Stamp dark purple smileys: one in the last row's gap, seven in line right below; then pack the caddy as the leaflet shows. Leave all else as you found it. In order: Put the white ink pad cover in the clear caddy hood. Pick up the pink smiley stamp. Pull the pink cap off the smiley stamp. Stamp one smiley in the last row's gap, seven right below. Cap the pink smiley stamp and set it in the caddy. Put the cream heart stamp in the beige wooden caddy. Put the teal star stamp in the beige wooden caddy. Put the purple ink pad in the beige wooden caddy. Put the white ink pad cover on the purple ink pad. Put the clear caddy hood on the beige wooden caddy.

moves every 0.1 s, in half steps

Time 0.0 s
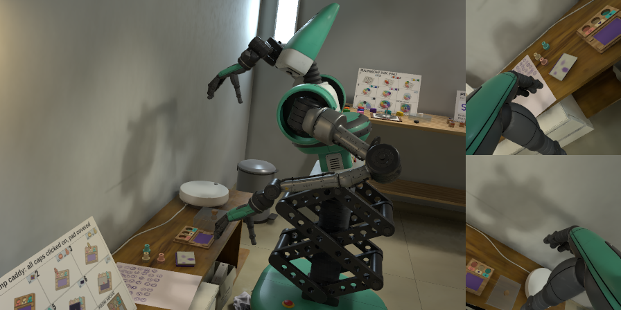C515 R503564682499600500404499528096t515488623i521606624m504606625r487607622l472604602e547524759 L524664601499600500596501472096t515512623i521394624m504394625r487393622l472396602e622583574

hold
B500504500
B500513500
B499526500
B498538500
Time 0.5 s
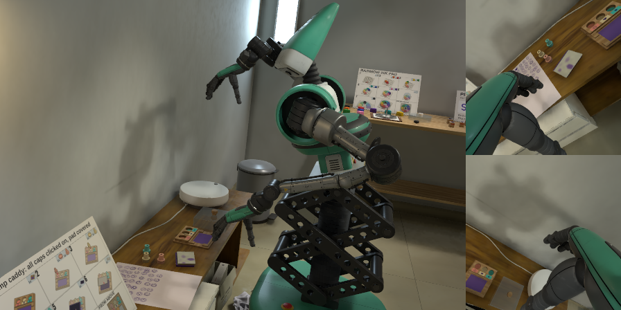C515 R501564676499600500404499528096t515488623i521606624m504606625r487607622l472604602e545524754 L522664595499600499596500472096t515512623i521394624m504394625r487393622l472396602e621583569

B498547500
B498552500
B498553500
B498550500
B499544500
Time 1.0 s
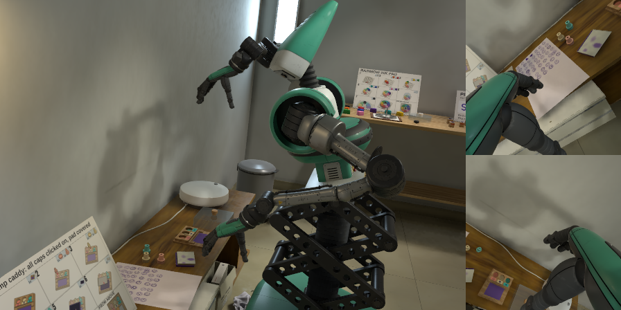C515 R495564650499600500404499528096t515488623i521606624m504606625r487607622l472604602e539524730 L516665569499600500596501472096t515512623i521394624m504394625r487393622l472396602e615583545

B499534500
B499522500
hold
L502496504
hold
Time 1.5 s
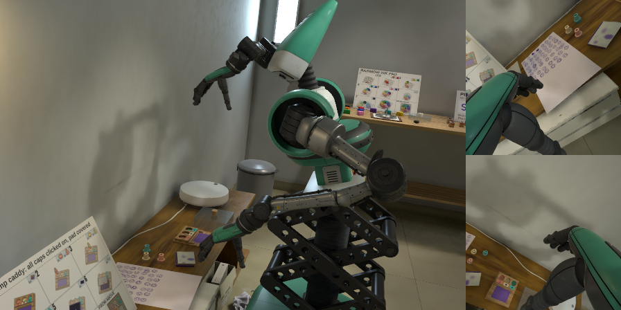C515 R493564643499600500404499528096t515488623i521606624m504606625r487607622l472604602e537524720 L514664562499600500596501472096t515512623i521394624m504394625r487393622l472396602e613583535

hold
hold
hold
hold
hold
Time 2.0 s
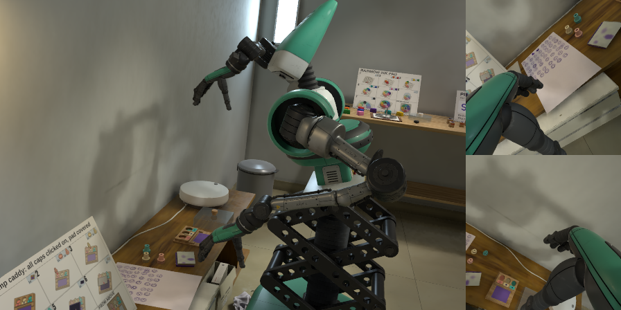C515 R493565643499600500404499528096t515488623i521606624m504606625r487607622l472604602e537524720 L514664562499600500596501472096t515512623i521394624m504394625r487393622l472396602e613583535

hold
Li501500500r500513502l500503502
Li502500500m501500500r501546492l502524507
Lm502500500r502561468l506556494
Li502500500r502550450l507561465
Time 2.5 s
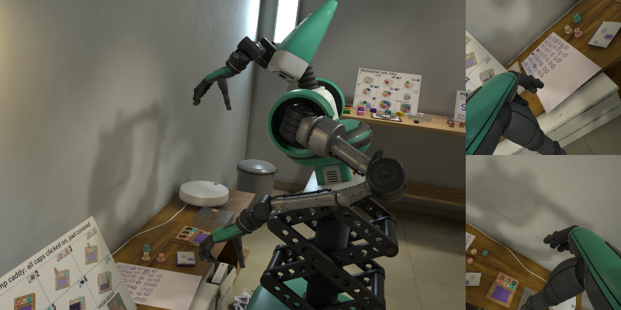C515 R493565643499600500404499528096t515488623i521606624m504606625r487607622l472604602e537524720 L514664562499600500596501472096t515512623i523395624m505394625r488449603l476438605e613583535

Lr501520456l504539454
Lr501504475l502510464
Ll500499488
Lr501501496l501500497
Rm500497500 Ll501500498
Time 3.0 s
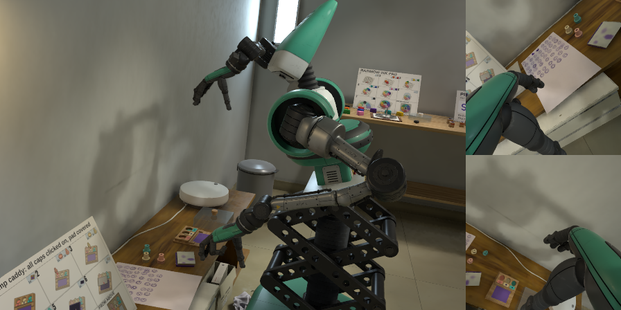C515 R493565643499600500404499528096t515488623i521606624m504606625r487607622l472604602e537524720 L514664562499600500596501472096t515512623i524395624m506394625r490460567l479462562e613583535

Ri498500500m500480498r500487501l500497502
Ri496500500m501453483r500460494l502476507
Ri495500500m502444459r502439468l506444494
Rm502460454r503449451l507439465 Ll500499499
Ri498500500m501484467r502475453l504461454
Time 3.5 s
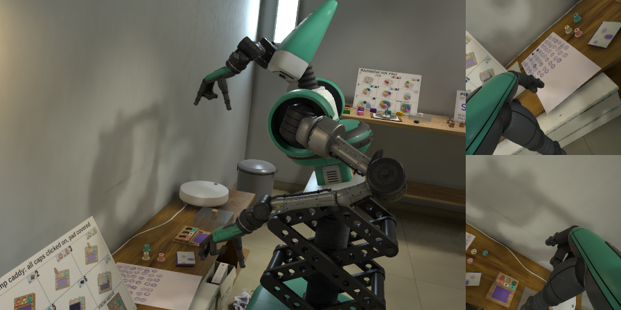C515 R493565643499600500404499528073t515488623i516605624m505547588r489545593l477549597e537524720 L514664562499600500596501472096t515512623i524395624m506394625r490460566l479461560e613583535

Rm501497486r501495474l502490464
Rr500500490l500501488
Rt500501500i500499500l501501495
Rt500506501i500493501 L495504512500506500500
Rt500512501i500489501 L487510527500514500500
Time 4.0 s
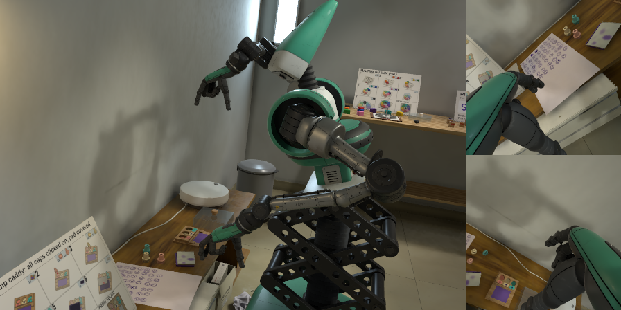C515 R493564643499600500404499528066t515492624i516600625m506544575r490540566l479539560e537524720 L514665564499600500595501470096t515512623i524395624m506394625r490460566l479461559e612584535

Rt500515501i500486501 L478518544498524500500
Rt500513500i500486500 L470524559498530500500
Rt500512500i500487500 L465528569498536502500
Rt500514500i500487500 L465530571498536502500
Rt500504500i500496500 L465530571498538500500
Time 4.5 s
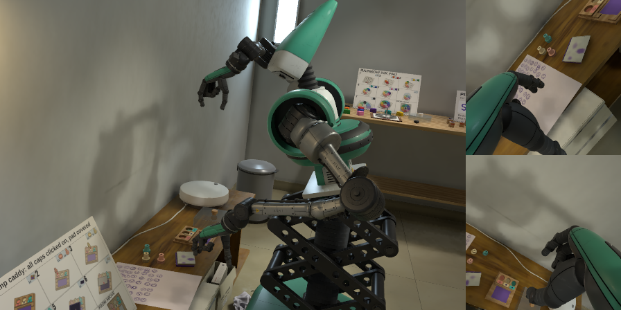C515 R493565643499600500404499528037t515511624i516581625m506544575r490540566l479539560e537524720 L507671578499600498585500447096t515512623i524395624m506394625r490460566l479461559e597595527

Rt500512499i500489499m500500498r500500498l500501498 L465528573498538500500
Rt500501500i500498500m499500500r500501500l500500499 L465528573500538500500
Rt500503500i500496500 L465528573500538502500
Rt500501500i500499500m500500501r500500501 L465530571500538502500
Rt501515497i501485497m501500498r500500498l500500499 L467530571498538502500
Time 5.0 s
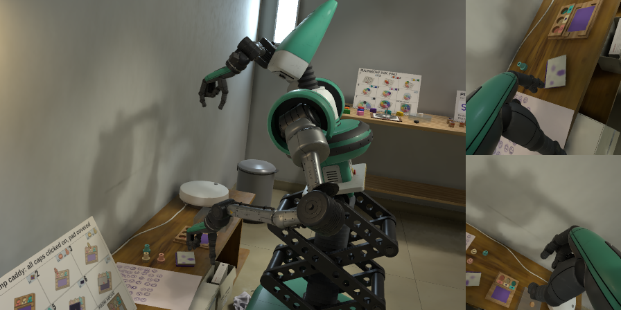C515 R493565643499600500404499528026t515518624i516574625m506543574r490540566l479539559e537524720 L496680597497600496560498420096t515512623i524395624m506394625r490460566l479461559e572606524

Rt500502500i500499500m501500500r500499500l500500501 L465528573498536500500
Ri499503501l500500501 L464528575500536500500
Rt499494502r500500501 L464528575500538500500e427546545
L467528573500538500500
L469526571500536500500
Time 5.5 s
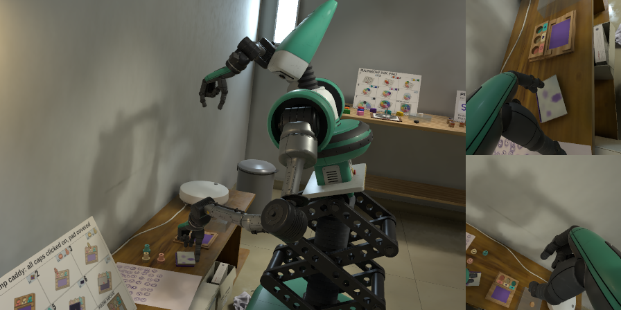C515 R493565643499600500404499528024t515519625i515574626m507543574r490540566l478539560e537524720 L487688616496600494531496405096t515512623i524395624m506394625r490460566l479461559e551617533

L469524565502532500500
L477518550502524500500
L485510533500516502500
L492504517500508502500
hold
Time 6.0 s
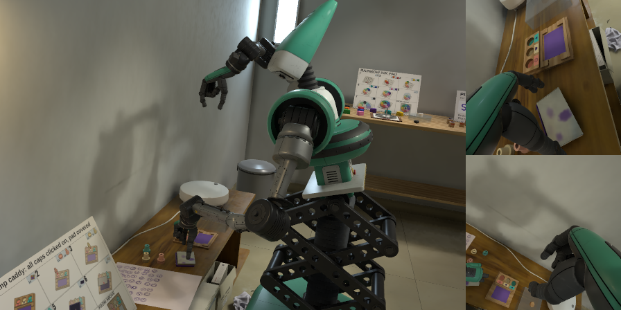C515 R493565643499600500404499528025t515519625i515574626m507543574r490540566l478539560e537524720 L483691625494600494515495401096t515512623i524395624m506394625r490460566l479461559e542622543

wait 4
L500500498
hold
hold
hold
L500510502
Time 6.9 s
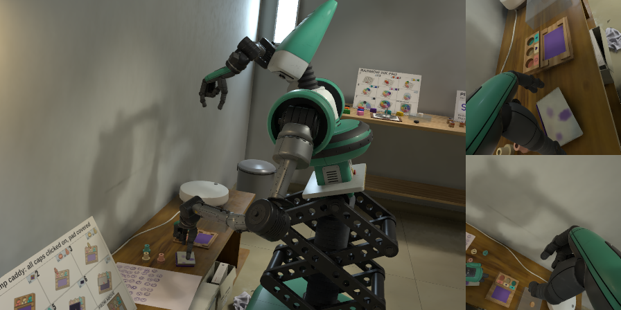C515 R493565643499600500404499528025t515519625i515574626m507543574r490540566l478539560e537524720 L483691625494600495516496401096t515512623i524395624m506394625r490460566l479461559e542622543

L500522502500498500500
L500528502
L500528500
L500524500
L500520500
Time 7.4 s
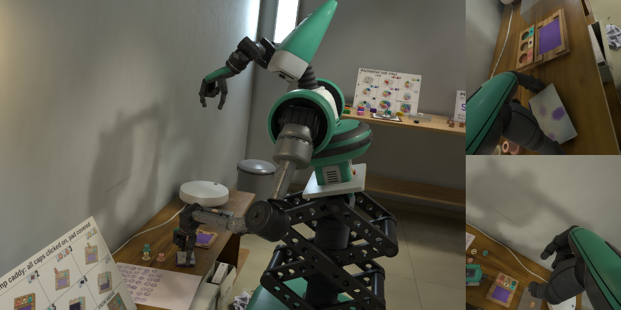C515 R493565643499600500404499528025t515519625i515574626m507543574r490540566l478539560e537524720 L483698625494600495517496401096t515512623i524395624m506394625r490460566l479461559e542624546

L500512500
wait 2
L502500500t500497501i500506501m500503500
L500498500t500495501i500508501m500505500
L500498500i500507501
L500500500t500496501i500505500m500505500
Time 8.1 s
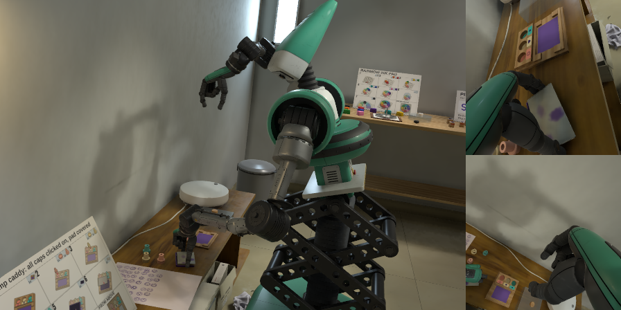C515 R493565643499600500404499528025t515519625i515574626m507543574r490540566l478539560e537524720 L483699625494600495517496401094t515509624i524401625m506398625r490460566l479461559e542624546

Lt500499500i499500500m500505500
Li500499500m500505500
Lm500506500
Lt500494502i500504501m500502501
Lt500490503i500506501m500502501r500500497l500500498
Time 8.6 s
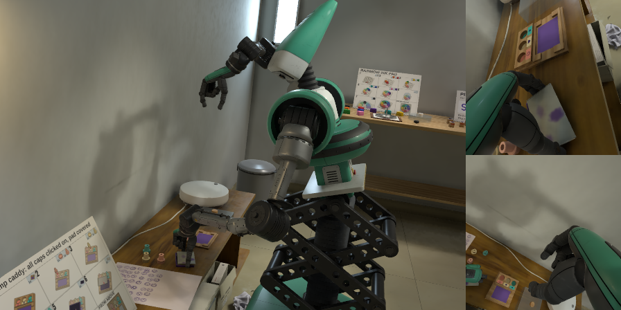C515 R493565643499600500404499528025t515519625i515574626m507543574r490540566l478539560e537524720 L483699625494600495517496401093t515510623i524401625m506402625r490460566l479461559e542624546

hold
Lt500491502i500503500r500500497l500500497
Lm500503500r500500497
L500498500i500504501r500500497l501500498
L500488500t500493501l500499498
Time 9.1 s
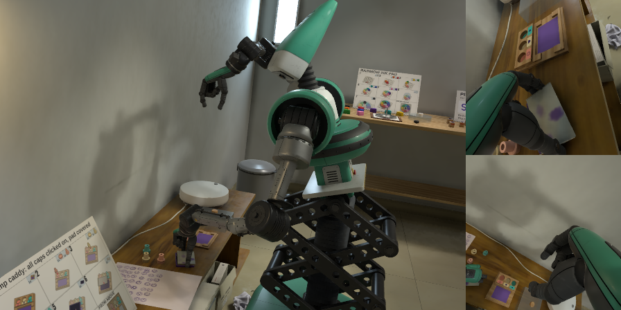C515 R493565643499600500404499528025t515519625i515574626m507543574r490540566l478539560e537524720 L483699625494600495517496401091t515507624i524401625m506402625r490460561l479461556e542624546

L500472500
L500450502500496500500i499506501r499499499l500499498
L501436508500492500500
L501426530500490500500
L504426559500486498500i500504501r500499499
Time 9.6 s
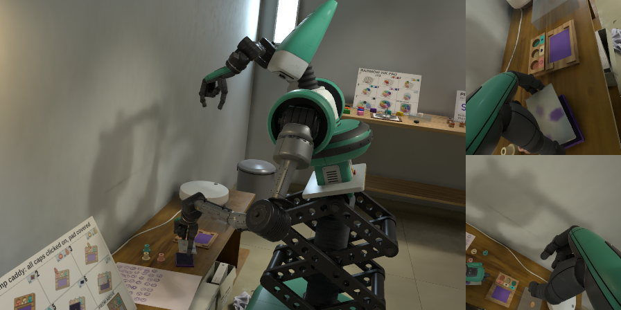C515 R493565643499600500404499528025t515519625i515574626m507543574r490540566l478539560e537524720 L483686627494600495521496402091t515508624i524402625m506402625r490459560l478459554e542622544

L505442587500486500500
L508466601500486500500
L507482609500488500500
L509488611500488500500
L509492613500488500500
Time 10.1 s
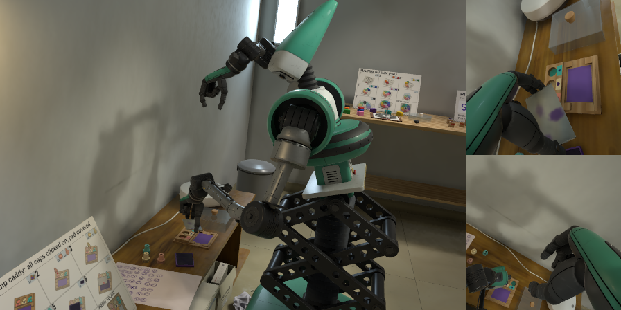C515 R493565643499600500404499528025t515519625i515574626m507543574r490540566l478539560e537524720 L485678652496600494532496406091t515508624i524401625m506402625r490459559l479459553e539630562

L509496613500486500500
L509500613500486502500e477504590
L509502611500488502500e458490578
L509506609500488502500e464486583
L509508609502488502500
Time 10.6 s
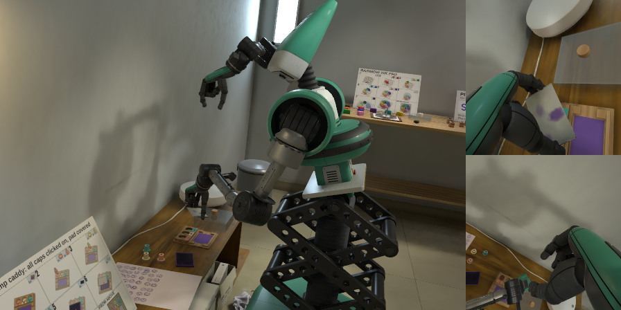C515 R493565643499600500404499528025t515519625i515574626m507543574r490540566l478539560e537524720 L487678681497600493543495410091t515508624i524401625m506402625r490459559l479459553e533630585

L509512609502488500500e488482595
L508516601502488500500e473470586
L505530569500490502500e470470557
L503538534500492502500e479480530
L501530508e491492509
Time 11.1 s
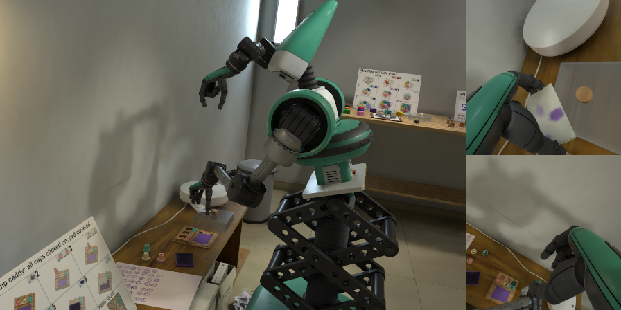C515 R493565643499600500404499528025t515519625i515574626m507543574r490540566l478539560e537524720 L489683701497600492551495414091t515508624i524401625m506402625r490459559l479459553e528625604

Le496498500
hold
hold
L496512500505496492500e490496499
L494524501510494485500e482490498
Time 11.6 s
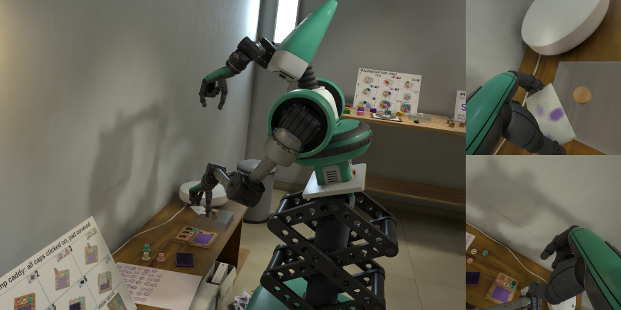C515 R493565643499600500404499528025t515519625i515574626m507543574r490540566l478539560e537524720 L489685702497600493552495415091t515508624i524401625m506402625r490459559l479459553e527624604

L494526499507494487500e482490500
L498520500e488492501
L500516500e492494501
L500514500e492496501
Le494498501
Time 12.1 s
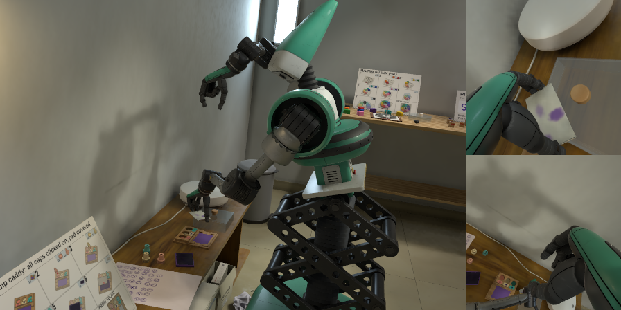C515 R493565643499600500404499528025t515519625i515574626m507543574r490540566l478539560e537524720 L488692702505600497554495416091t515508624i524401625m506402625r490459559l479459553e523622604

hold
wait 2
Lt500496501i499503500m500501500
L500500498t500501500i500501500m500501500e492496497
Li500499500m500499500
L500498500t500501500i500498500m500498500
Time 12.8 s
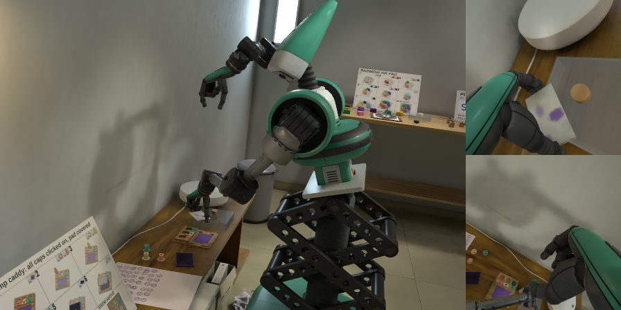C515 R493565643499600500404499528025t515519625i515574626m507543574r490540566l478539560e537524720 L488692702505600497555495416093t515510624i524401625m506402625r490459559l479459553e522621604

Lt500501500i500497500m500497500
Lt500502499i500497500m500496500
Lt500503499i500496499m500494500r500500502l500500502
Lt500502500r500501505l500501504
hold
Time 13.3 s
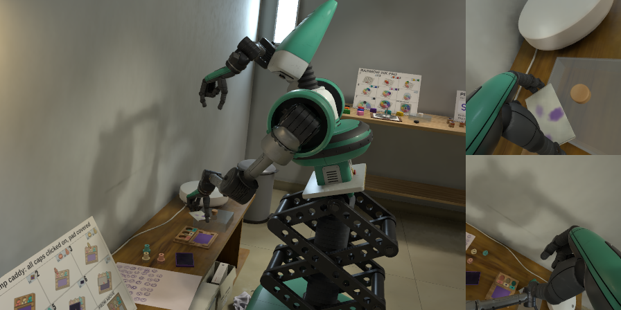C515 R493565643499600500404499528025t515519625i515574626m507543574r490540566l478539560e537524720 L488692702505600497554495416096t515513623i524396624m506395626r490460562l478460556e522621604

Li500499500r500501504l501501503
Li500499500r500500502l501501502
Lr500500502l500500502
hold
Ll500500501
L500496500
L500476498e485492490
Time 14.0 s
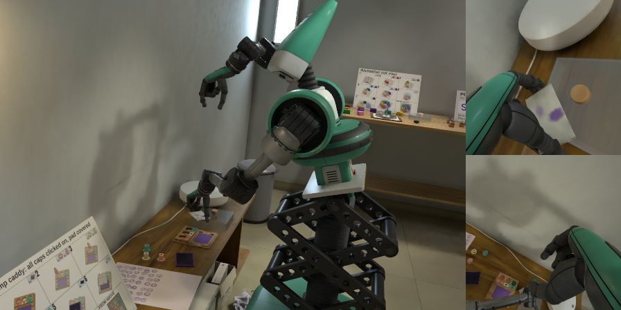C515 R493565643499600500404499528025t515519625i515574626m507543574r490540566l478539560e537524720 L488691702505600497554495416096t515512623i524394624m506395625r490460566l478461560e522621604

L500458498e471486485
L498464498
hold
hold
hold
